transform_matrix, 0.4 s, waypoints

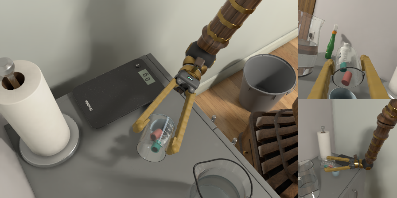R 783 258 120, 42 91 -1, 83 -38 42, 86. Camera 780 617 844, 3 -55 -83, -100 -4 -1
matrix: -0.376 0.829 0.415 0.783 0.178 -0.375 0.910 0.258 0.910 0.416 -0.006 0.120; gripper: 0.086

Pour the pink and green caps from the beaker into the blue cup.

matrix: -0.409 0.816 0.408 0.781 0.046 -0.428 0.903 0.249 0.911 0.388 0.137 0.123; gripper: 0.076
